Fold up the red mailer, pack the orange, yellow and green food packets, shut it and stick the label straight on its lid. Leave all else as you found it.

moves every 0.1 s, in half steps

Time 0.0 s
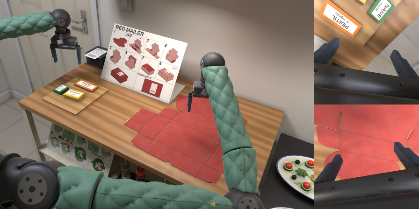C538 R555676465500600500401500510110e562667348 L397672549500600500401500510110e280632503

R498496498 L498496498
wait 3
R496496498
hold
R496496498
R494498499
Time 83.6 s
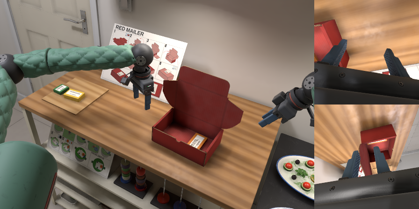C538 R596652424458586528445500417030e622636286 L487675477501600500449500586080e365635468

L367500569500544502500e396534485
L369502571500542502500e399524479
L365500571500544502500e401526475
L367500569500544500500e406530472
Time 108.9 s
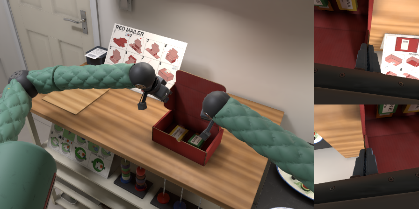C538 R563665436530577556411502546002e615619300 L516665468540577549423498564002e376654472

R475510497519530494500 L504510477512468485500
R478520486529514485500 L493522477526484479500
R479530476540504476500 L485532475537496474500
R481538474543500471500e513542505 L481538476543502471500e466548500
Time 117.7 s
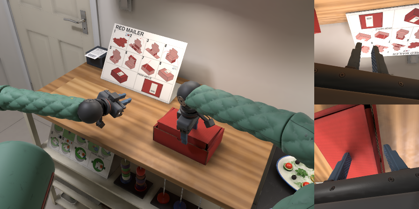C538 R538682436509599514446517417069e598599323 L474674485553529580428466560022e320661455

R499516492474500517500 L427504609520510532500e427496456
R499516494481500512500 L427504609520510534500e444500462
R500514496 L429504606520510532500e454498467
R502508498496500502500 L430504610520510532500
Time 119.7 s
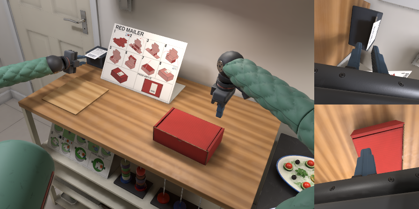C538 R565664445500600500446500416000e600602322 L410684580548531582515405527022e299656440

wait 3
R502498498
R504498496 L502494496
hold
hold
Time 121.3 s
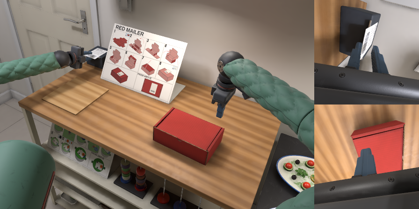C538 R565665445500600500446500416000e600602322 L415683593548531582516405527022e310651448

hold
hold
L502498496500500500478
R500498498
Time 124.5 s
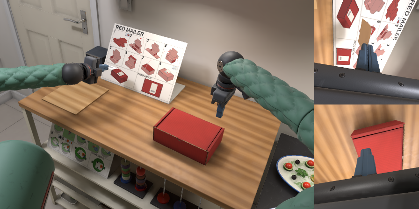C538 R565665445500600500446500416000e600602323 L452662522549531581516405526000e303645442

L598496407e578468550
L595498409e582470549
L596498407500502500500e594472550
L598498405e602470549
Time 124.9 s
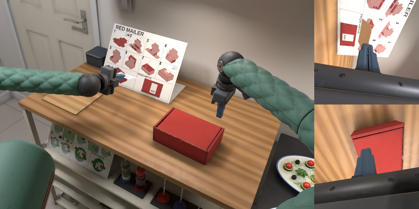C538 R565665445500600500446500416000e600602323 L472662504550531581516405526000e319638452

L598498407e608470549
L597498409e616470546
L597498409500502500500e621470541
L596500407e627472536
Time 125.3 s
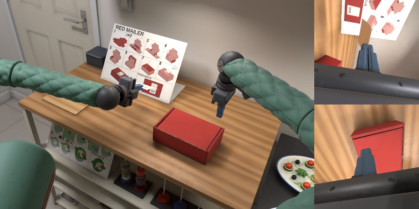C538 R565665445500600500446500416000e600601323 L492662485550531581516405526000e341631460

L596498407e634474532
L596498407e640474525
L597498409e641478519
L599498409e642484515
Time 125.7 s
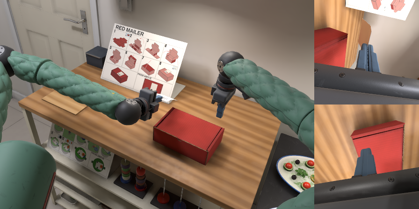C538 R565665445500600500446500416000e600602323 L512663466551531581516405526000e368625465

L597498409500502500500e642488507
L593500409e642490497
L587508414e636496493
L575516427e618506491
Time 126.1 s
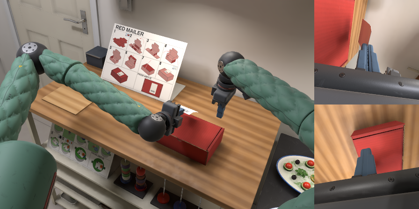C538 R565665445500600500446500416000e600601323 L532664448551531580517405526000e397621465

L551524450e584518495
L525530473e550524499
L505522489
hold
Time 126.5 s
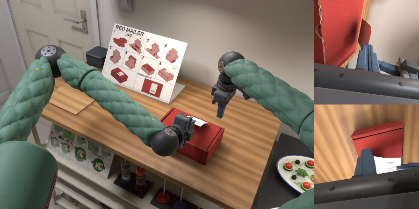C538 R565665445500600500446500416000e600601323 L540669441551531580517405526000e409623464

hold
hold
L500496498
hold
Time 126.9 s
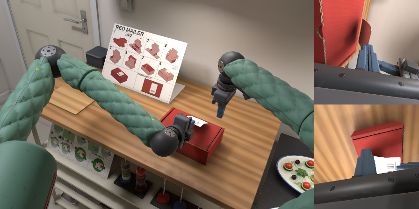C538 R565665444500600500446500416000e600601322 L540669441551531580517405526000e409623464

L496498500
L494498503
hold
hold
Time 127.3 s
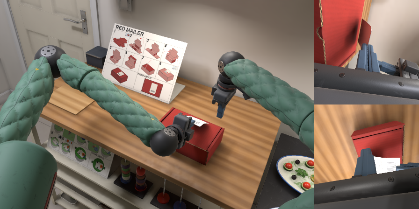C538 R565665445500600500446500416000e600601323 L539670442551531580517405526000e409623464

hold
R475510515 L497510494
R453524531 L495526490
R436536543e472514572 L493534491
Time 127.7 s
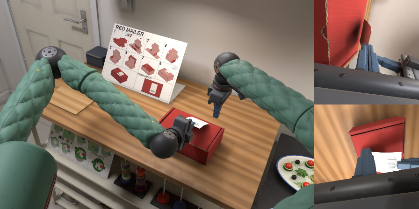C538 R561667448500600500446500416000e598602327 L539672441551531580517405526000e410625464

R435540545e470514572 L493532491
R444552536e477524565 L493528491
R460560522e488532552 L493524493
R479556510e496532537 L495520494
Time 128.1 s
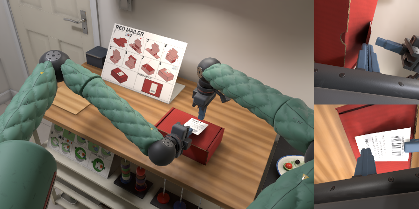C538 R550678455500600500446500416000e594605337 L538679439551531580517405526000e412629465

R492542503e501530526 L497516494
R498528500e502526518
R498520498e500520516 L498502496500500500510
R498510498500498500500 L498494498500500500509
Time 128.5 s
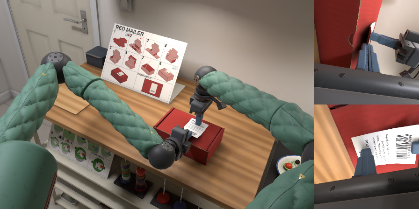C538 R549685456500600500446500416000e594607339 L538681439551531580517405526006e412630465

hold
L498494500
R498504498 L496496496
R493494491 L475488475
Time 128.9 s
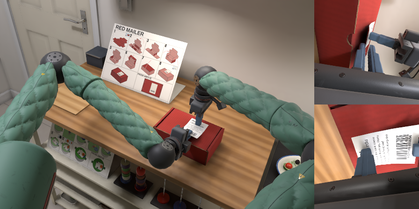C538 R549685456500600500446500416000e594607339 L538681439551531580517405526008e412630465

R486482479 L451478455e486490500
R474482461 L423462478e442480504
R467492451 L405452518500500500540e392480510
R476510466 L397448549500500498540e356488512
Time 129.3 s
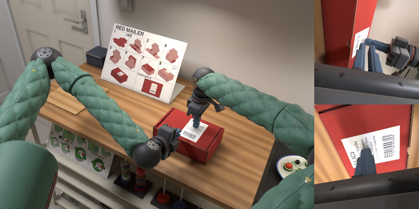C538 R545683449500600500447500415000e595605335 L524675435551531580517405526008e400625466

R489522489 L400452557500500498540e354492504
R498520500 L410456556500500500535
R498506498 L423462547
R495494490 L443472532
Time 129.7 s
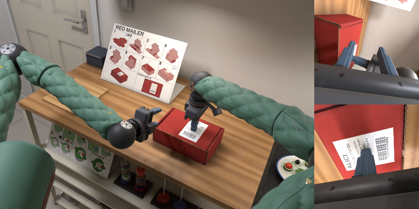C538 R544685448500600500447500416000e596606335 L506666446552531580517405526048e372624465

R488482479 L460478522
R478482462 L481486510
R473494453e504494485
R480512464 Le504500502
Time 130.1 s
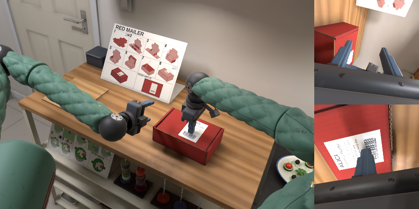C538 R540684442500600500446500416000e597604331 L500663450552531580517405526060e363624464

R492520485
R500516496
hold
hold
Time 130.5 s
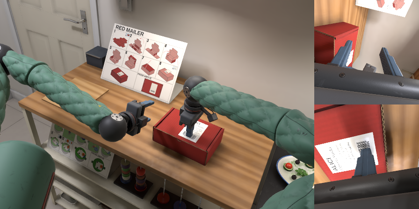C538 R538686440500600500447500415000e597604331 L500663449552531580517405526060e363623464

hold
L500496498
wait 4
R504476498500500500540
R511444493500500500540
R532416480500500500540e505480469
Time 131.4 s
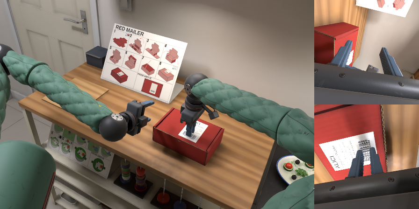C538 R540681440500600500447500415025e597603329 L500664450552531580517405526060e363624464

R553412466500500500535e513480450 L499494494
R577426453e523494437
R591448448e533510432
R587466450e530514440
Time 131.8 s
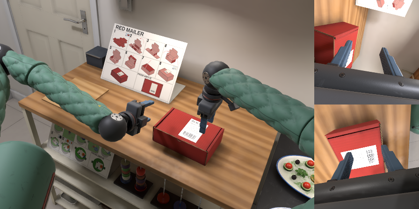C538 R554667431500600500447500415060e602600315 L500663449552531580517405526060e363623464

R574472458e525514451
R555478466e516512466
R538482476 L498498498
R519490488
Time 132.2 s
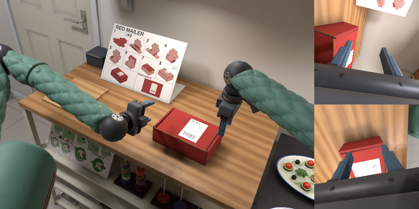C538 R566662425499600500447500415060e606601304 L500663449552531580517405526060e363623464

R506494495
hold
hold
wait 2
R496498498
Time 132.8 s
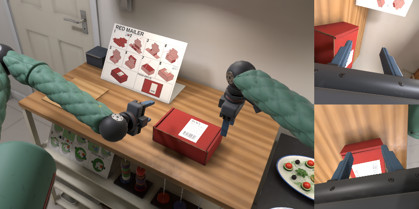C538 R567662424500600500447500415060e606602304 L500663449552531580517405526060e364623464

hold
hold
hold
hold
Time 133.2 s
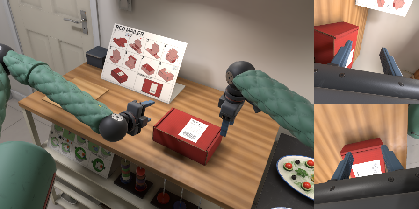C538 R567662424500600500447500415060e606602304 L500663449552531580517405526060e364623464

hold
hold
hold
hold
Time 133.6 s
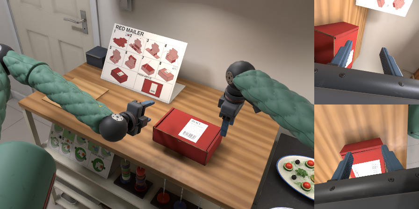C538 R567662424500600500447500415060e606602304 L500663449552531580517405526060e364623464

done
